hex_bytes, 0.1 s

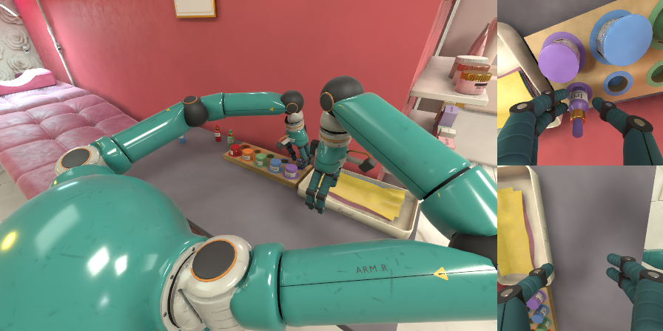R 174 360 417, 6 100 7, -61 9 -78, 79, tips 0 -49 146, 12 47 146, -12 47 147. L 175 451 708, 22 97 14, -54 0 84, 35, tips 0 26 146, 12 -25 146, -12 -25 147. Base. Camera 503, -1 55 83, 100 2 0

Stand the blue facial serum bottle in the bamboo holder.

8008008008008008006018008008008008008008008008007F48007D0800800800B9A800800800800800800800800800800800800
